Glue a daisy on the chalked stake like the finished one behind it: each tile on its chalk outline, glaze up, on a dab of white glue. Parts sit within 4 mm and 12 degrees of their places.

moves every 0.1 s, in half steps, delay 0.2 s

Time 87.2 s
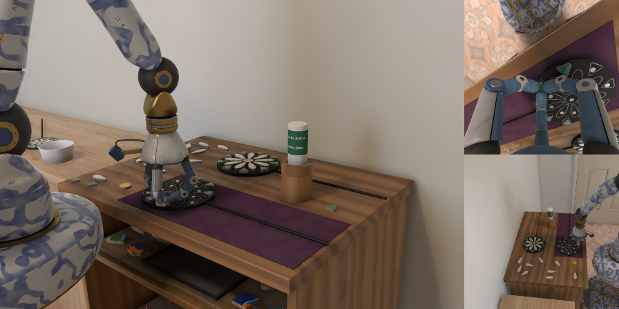C517 R466588464500600500520500598008t500487631i510506631m489506631e423459443

R504508499498496499500
R504510499
R500508500
R500504500
hold
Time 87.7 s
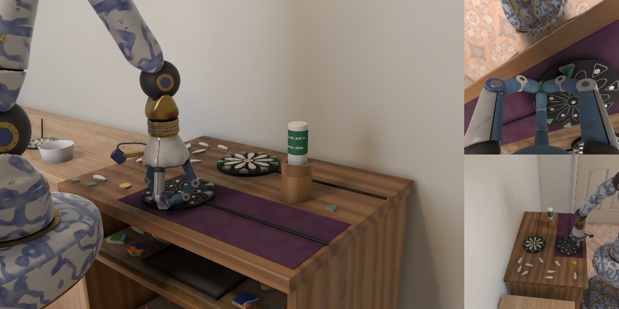C517 R466590464500600500518500598008t500487631i510506631m489506631e425460445

hold
Rt500504498i494497496m506497496
Rt500501499i498499499m502499499
Rt500499500i501500500m499500500
Rt500499500i501501500m499501500
Rt500498500i502501500m498501500
Rt500497500i502501500m498501500
Ri502501500m498501500
Rt500499500
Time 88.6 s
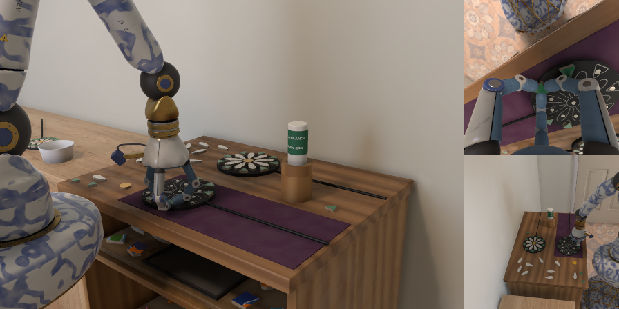C517 R466590464500600500518500598013t500485631i512507632m487507631e425460445

Rt500499500i502501500m498501500
R500492500t500497501i505503501m496502501
R501482502i505503501m497502501
R512472510500498500500t500497501m497502501
R527466520502496501500
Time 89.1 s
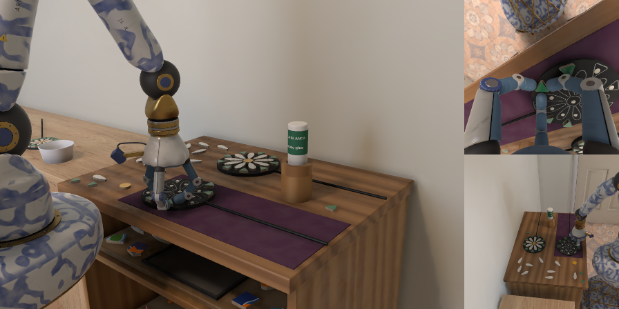C517 R467588464500600500518500598022t500481632i517509632m484509632e423460444

R550472537
R568484553502496501500
R582494563
R587498565502498499500
R591500568502496499500
